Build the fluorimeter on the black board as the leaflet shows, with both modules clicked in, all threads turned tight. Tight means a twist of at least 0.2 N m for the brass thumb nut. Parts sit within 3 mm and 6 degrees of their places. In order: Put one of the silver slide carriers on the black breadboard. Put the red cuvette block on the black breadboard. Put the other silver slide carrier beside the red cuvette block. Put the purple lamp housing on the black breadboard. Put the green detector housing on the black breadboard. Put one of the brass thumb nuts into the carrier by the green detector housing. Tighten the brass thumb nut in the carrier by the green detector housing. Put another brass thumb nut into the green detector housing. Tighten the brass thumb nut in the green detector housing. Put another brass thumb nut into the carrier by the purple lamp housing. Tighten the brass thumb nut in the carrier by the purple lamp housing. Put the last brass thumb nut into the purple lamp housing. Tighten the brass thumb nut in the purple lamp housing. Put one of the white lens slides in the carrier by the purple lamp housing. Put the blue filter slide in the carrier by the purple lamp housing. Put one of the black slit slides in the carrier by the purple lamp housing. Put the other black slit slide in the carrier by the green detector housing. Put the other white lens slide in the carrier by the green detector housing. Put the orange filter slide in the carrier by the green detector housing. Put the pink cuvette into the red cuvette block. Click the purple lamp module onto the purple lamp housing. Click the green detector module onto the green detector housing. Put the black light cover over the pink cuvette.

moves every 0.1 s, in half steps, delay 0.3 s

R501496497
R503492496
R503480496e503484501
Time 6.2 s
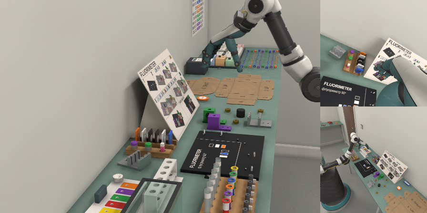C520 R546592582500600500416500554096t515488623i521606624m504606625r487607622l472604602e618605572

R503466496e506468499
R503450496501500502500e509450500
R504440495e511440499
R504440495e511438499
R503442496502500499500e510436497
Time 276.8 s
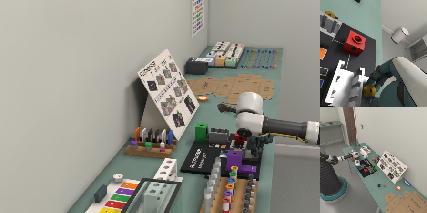C520 R577668587500600500558500581012t508532623i524561625m505557624r490542556l478542551e633625527

R496494502t512520493i498488495m500496498
R499494503t504507499i499496499m500499500
R501494502t500499500i500501500m500501500
R501494502501494502500t500497500i500503500m500503500
R500496500501468502500t501496500i500505500m500505500
R500496500500438500500t504494500i500507500m500511501r500498504l500498504
R501496497500418500500t507495500i499504500m501513501r500499504l500499503
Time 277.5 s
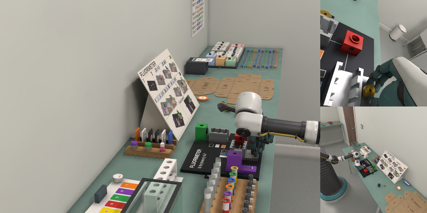C520 R578668587500600500560500580014t508530624i524562625m505556624r490543555l478542551e633624528

R503496496500416500500t506498501m501508501r500498507l501498506
R503496496501442502500t503501501m501502501r500499504l500500503
Rl500500503
Rr500500502l500500502
R501498497502500499500r500500502
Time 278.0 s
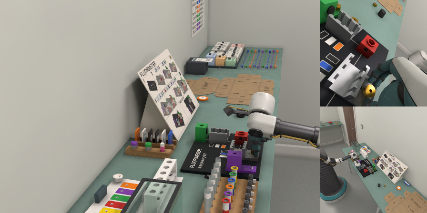C520 R577668587500600499519501598031t514523624i524568625m506570625r490541560l478540555e643631526

Rr500500502
Rr500500502l500500501
hold
Rt500506500i500496500m500495500l501499501
R499496498
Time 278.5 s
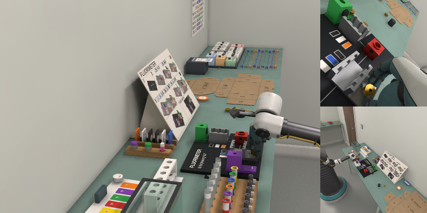C520 R577668587500600500507500600029t515525625i523568625m506569625r490540564l478540558e647633525

R497496499t500505500i500496500m500495500
Rt500500499i500496500m500495500
R497496499i500496500m500495500
Rt501500500i500501500m500495500
Rt501501500i500499500m500499500
Rt502514497i499494498m500495497r500500499l500500499
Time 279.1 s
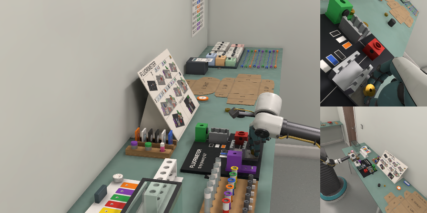C520 R577668587500600500507500600020t514528625i523564625m506563625r490540566l479539559e646633525

R501498497500510500500t503524492i499488496m500491495r500500497l500500497
R501498497500528500500t503521493i499490496l501500497
R499496498500546500500t503523492i498489496m499490495r500500497
R499496498500552500500t504526491i498488496m499489495r500500497l501501498
R500496500500544500500t506528489i497486495m499487494l500500498
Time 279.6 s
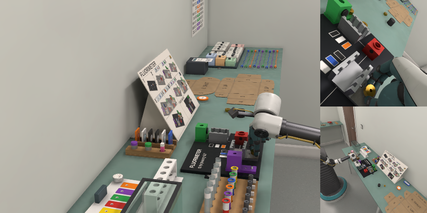C520 R577668587500600500511500599016t514529624i524562625m506559625r490540564l479539558e646632525

R500496500500526500500t509531487i497485495m499486493r500500497l500500498
Rr500500497l500500498
Rt512531487m500486493l500501498
Rr500501498l500501498
R502496499500504500500
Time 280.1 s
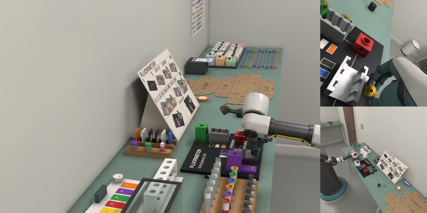C520 R577668587500600500540500592014t509531623i524560625m505559624r490540560l479539554e638628526

R500496500501520502500
R500496500500538500500t512531487i497485494r499501499l500501499
R500496500500552500500
R500494500500552500500t514531487
R498494501500536500500t516531487r500501499
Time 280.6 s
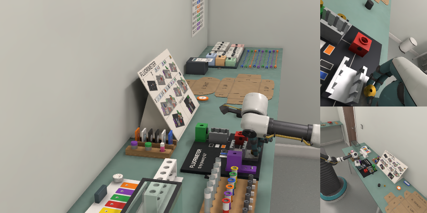C520 R577668587500600500546500589014t509531623i524560625m506559624r491541558l479541552e637627526

R496494502501518502500i498484494m499490496
R495494503
hold
Rt517530487i497483493m500492496r500501499
R496494505t509516495i498491497m500496498r500501500
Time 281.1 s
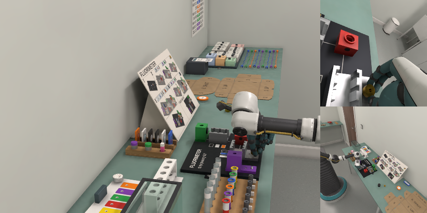C520 R578668586500600500569500572010t508532623i523561625m506555623r490542556l478541551e630622529

R499494503t499500500i500499500m500501500r500499500
Rt500498500i500502500m500502500r500499500
Rt501496500i500504500m500504500
R500496500500476500500t503494500i500508500m500511501r500499502l500499501
R500496500500436500500t507494501i500506500m501513501r500499504l501497503
R503498496500398500500t508496501i500503500l500498505
R504496495500382500500t505500501m501503501r500499506l500499503
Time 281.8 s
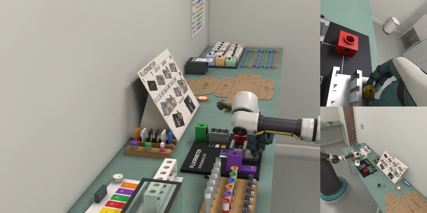C520 R577668587500600500569500572016t507529623i524563625m505557624r490542556l478541551e630622529

R504496495503402501500l500500502
R504494498503444501500r500500504l501500502
R499496498t500501500r500500502
Rr500500502l500500502
R499500498500500500500l500500502
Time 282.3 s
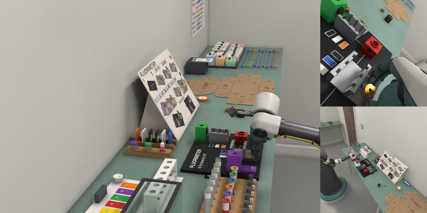C520 R578668587500600500507500600030t515524624i524568625m506569625r490540563l478539556e647633525

hold
Rt500505500i500495500m500495500l500500501
R501496497
R499496498t500505500i500495500m500494500
Rt500499500i500495500m500494500
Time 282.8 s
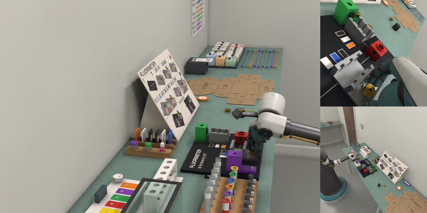C520 R577668587500600500498500600029t515525624i524568625m506569625r490540566l479539559e649634525

R497496499i499500500m500494500
Ri500501500m500494500
Rt501506499i499496499m500498499
Rt502516496i499491498m500495497r500501498l501501499
R500498496500504500500t502524493i498488497m499491495r500500497l501501497
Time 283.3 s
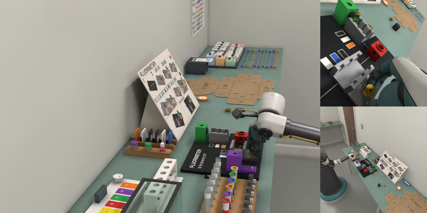C520 R577668587500600500498500600020t515526625i524563626m506560626r490540566l478539559e648634526

R501496497500520500500t502520494i499491497
R499496498500538500500i499491497r500500497l500500498
R499496498500550500500i499490497r500500497l500500498
R499496498500550500500t504520494l500500498
R499496498500536500500t506522492i497489496m500490495r500500497l501501498
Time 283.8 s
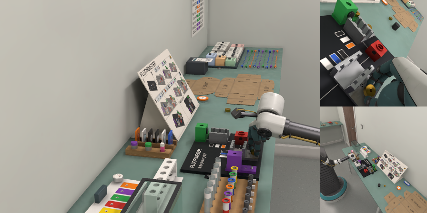C520 R577668587500600500502500600016t514529624i524562626m506559625r490540563l479540557e647633525

Rt507525491i497488495m500489494l500501498
Rt509526491i497487495r500501497l500501498
Rl500500498
Rt510526491l500501498
R499496498500510500500r499501499
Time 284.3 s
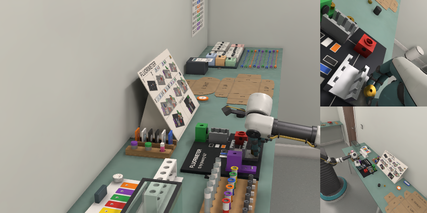C520 R577668587500600500532500595014t510530624i524560625m506558625r491540559l479541554e640629526

R499496498500528500500
R499496498500546500500t511526490r499501499
R499496498500554500500
R499496498500546500500
Rt515525491m499488495r500501499
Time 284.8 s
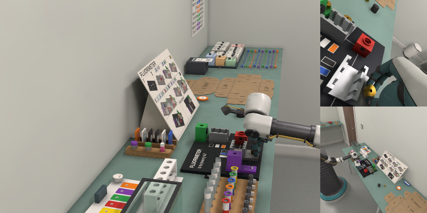C520 R577668587500600500539500592014t510530624i524560625m506558625r490541557l478542551e638628526

R498494501501510502500
Rt516524491i497485494m499491496
hold
Rt512519494i498489496m500495498
R499496503t504507499i499496499m500499500
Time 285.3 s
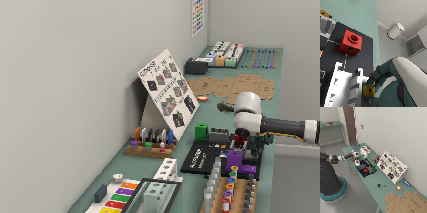C520 R578668586501600500562500578012t510531623i524561625m506555624r490542556l478542551e632623528

R503496501t500499500i500501500m500502500
Rt500497500i500503500m500503500
Rt501496500i500505500m500505500
Rt504493500i500508500m501513501r500500503l500498504
Rt506494500r500499504l500499503
Rt505496501m500507501r500498507l501498506
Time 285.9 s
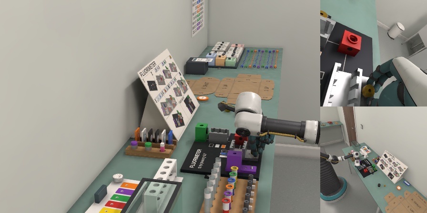C520 R578668587500600500563500578016t509529624i524562625m506556624r490543556l478542551e632624528

Rt502500501m500503501r500499504l501499504
R502496499r500500503l500500503
Rm500501500r500500502l500500502
R503494501r500500502
R502482499r500500502
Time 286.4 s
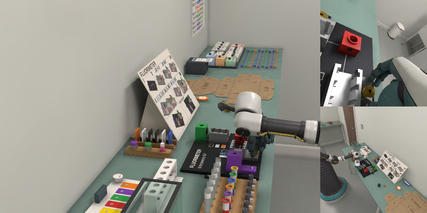C520 R578668587500600500563500578033t514522624i524570625m506569625r490541562l479539557e632624528

R502462499l501500501
R491444500500494500500t501501500r500499501
R474432507500484500500r500499501
R455440513500474500500
R442462518500466500500
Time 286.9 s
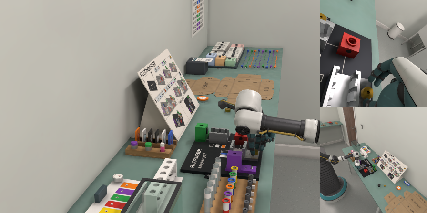C520 R578665587500600500563500578032t515523625i524570625m506570625r490541565l479539559e632624528

R439484518500464500500
R447494515500466500500
R462494510501476502500
R481496503
hold
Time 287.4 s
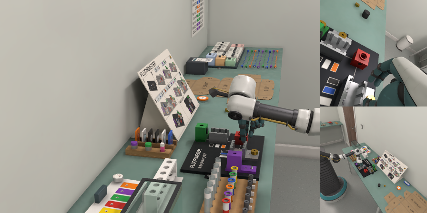C520 R568655591500600500546500589032t515523625i524570625m506570625r490540566l479539559e626618530

hold
hold
B501498499
B504492498
B509483496
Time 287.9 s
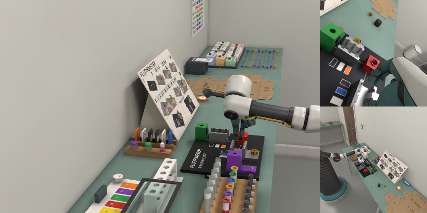C520 R563655592500600500536500593032t515523625i524570625m506570625r490540566l479539559e624616530

B515474493
R499500507 B520465490
R498502508499500498500 B523457488
B527449486
B529445484
